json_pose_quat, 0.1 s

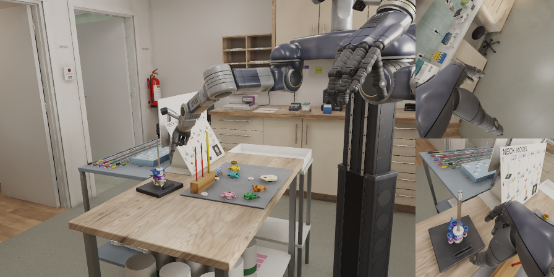R 423 -558 191, 34 -12 -93, -34 -94 0, 47, tips 15 5 124, 15 90 126, 6 44 74, -9 40 66, -21 39 60. L 364 379 499, 0 0 -100, -100 0 0, 96, tips 15 12 123, 21 -106 124, 4 -106 125, -13 -107 122, -28 -104 102. Base. Camera 831 805 565, -38 -90 -23, -92 40 -4
{"right": {"position": [0.423, -0.558, 0.191], "rotation": [0.032, 0.969, -0.168, 0.181], "gripper": 0.047, "thumb": [0.015, 0.005, 0.124], "index": [0.015, 0.090, 0.126], "middle": [0.006, 0.044, 0.074], "ring": [-0.009, 0.040, 0.066], "little": [-0.021, 0.039, 0.060]}, "left": {"position": [0.364, 0.379, 0.499], "rotation": [0.000, 0.707, -0.707, 0.000], "gripper": 0.096, "thumb": [0.015, 0.012, 0.123], "index": [0.021, -0.106, 0.124], "middle": [0.004, -0.106, 0.125], "ring": [-0.013, -0.107, 0.122], "little": [-0.028, -0.104, 0.102]}, "base": [0.000, 0.000, 0.000]}

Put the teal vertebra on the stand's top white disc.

{"right": {"position": [0.405, -0.527, 0.246], "rotation": [0.032, 0.969, -0.168, 0.179], "gripper": 0.042, "thumb": [0.015, 0.009, 0.125], "index": [0.015, 0.089, 0.126], "middle": [0.006, 0.044, 0.075], "ring": [-0.010, 0.040, 0.065], "little": [-0.021, 0.039, 0.059]}, "left": {"position": [0.363, 0.380, 0.499], "rotation": [0.000, 0.707, -0.707, 0.001]}}
